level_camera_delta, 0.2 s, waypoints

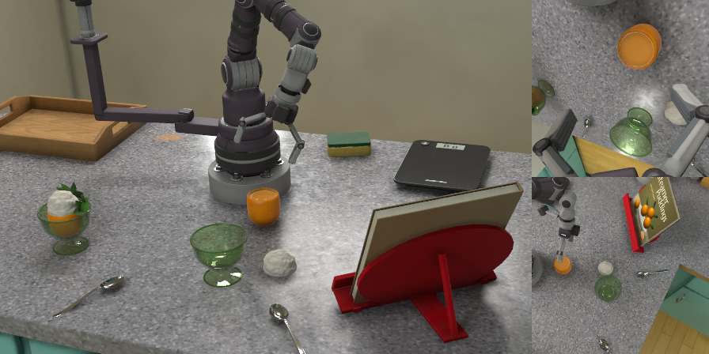R -39 599 1331, -39 92 5, 91 40 -10, 92. Camera 759, -3 44 90, 100 6 0

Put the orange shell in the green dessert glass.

R502525509527428508500
